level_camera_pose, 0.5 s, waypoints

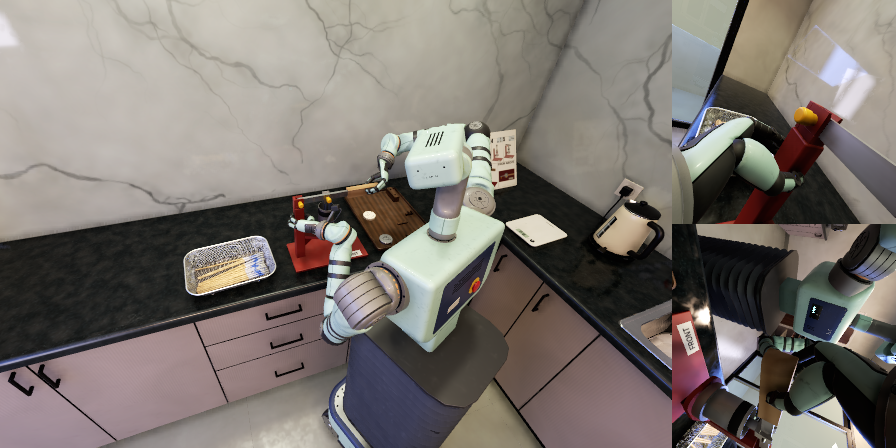R 145 640 974, -77 57 -28, 34 1 -94, 17, tips 13 25 104, 19 55 105, 3 55 105. L -97 705 880, -33 26 91, 94 0 34, 29, tips 13 -19 104, 18 -60 106, 2 -61 105. Base. Camera 918, 3 64 77, 100 -5 0
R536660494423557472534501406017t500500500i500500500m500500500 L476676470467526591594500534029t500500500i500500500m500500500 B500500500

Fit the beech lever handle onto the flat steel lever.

R535660493414540469534500406003t502524491i498484494m501491496 L476676470467526591594500534014t502475492i499519495m501511496
